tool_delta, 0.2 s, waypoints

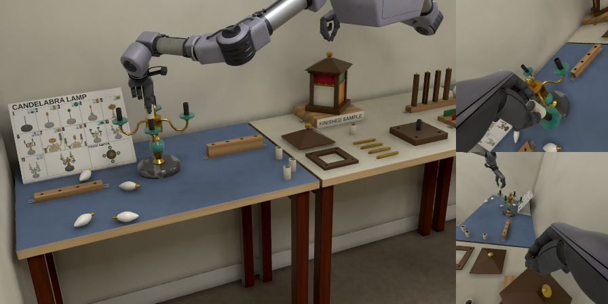R 403 455 2189, -5 94 -33, -100 -5 1, 0, tips 15 41 124, 21 52 125, 5 49 125, -12 41 60, -27 39 55. L -290 546 1656, 0 100 2, 10 2 -100, 18, tips 15 -30 124, 22 -64 125, 5 -62 125, -12 -43 56, -28 -40 51. Base. Camera 831, -2 40 92, 100 5 0

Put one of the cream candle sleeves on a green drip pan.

R500500500t501504499i500498499m500500499r500500500l500500500 L500500505500500500485t501484495i499508498m500509496r500500500l500501501 B500500500
